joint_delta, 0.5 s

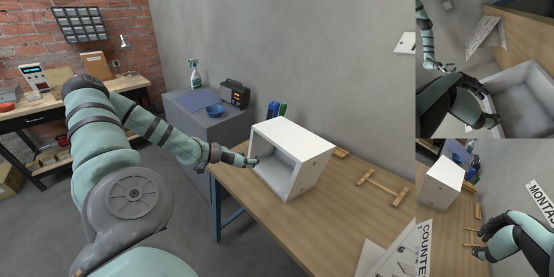R joints 98 47 -57 60 -108 93 139, 604 -127 390, 0 0 -100, 64 77 0, 18, tips 12 24 105, 20 55 106, 5 54 106. L joints 77 112 -112 136 86 31 -89, 407 324 194, 91 8 -41, -15 98 -16, 39, tips 13 -14 104, 17 -65 105, 3 -66 105. Torso joints 318. Base. Head 54 35. Camera 74 73 582, 45 66 -60, 81 -59 -5

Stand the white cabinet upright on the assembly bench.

R501500500499500501499501t500500500i500500500m500500500 L485274468474576726117501t500500500i500500499m500500500 B500500500
